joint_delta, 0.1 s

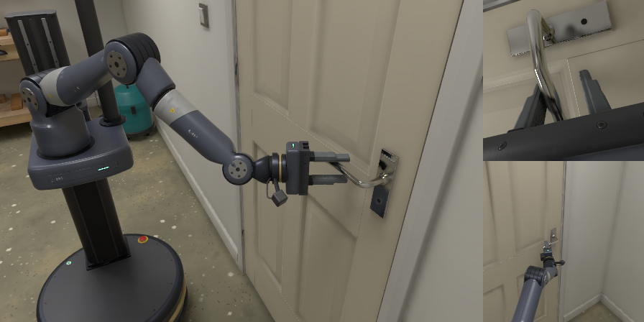R joints -38 74 51 -36 -42 117, 646 563 1008, 49 87 2, 4 0 -100, 42. Torso joints 538. Camera 1143 110 1423, -78 34 -52, 42 91 -3

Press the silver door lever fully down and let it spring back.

R501545470533457409499
